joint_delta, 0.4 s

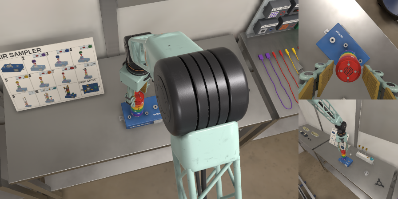R joints -1 40 101 0 38 -39, 811 11 1082, 0 0 -100, -64 77 0, 69. Torso joints 265. Base. Camera 318 148 2151, 39 -15 -91, -25 -97 5

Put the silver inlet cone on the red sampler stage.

R507466482493552509500 B500500500
